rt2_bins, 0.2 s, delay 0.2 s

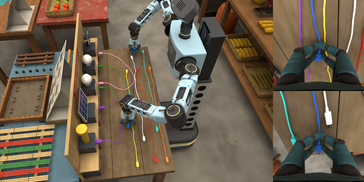R 313 -358 23, 0 1 -100, 100 -8 0, 0, tips 19 -2 130, 19 7 132, -19 12 130, -19 -11 130. L 413 302 22, 0 1 -100, -99 16 0, 0, tips 18 8 129, 19 -1 129, -19 -11 130, -19 12 130. Base. Camera 428 995 1229, -6 -61 -79, -100 10 0

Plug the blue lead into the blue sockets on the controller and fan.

0 135 136 143 128 128 154 255 128 128 128 128 128 128 128 128 128 128 128 128 130 107 148 128 128 106 254 128 128 128 128 128 128 128 128 128 128 128 128 128 128 128
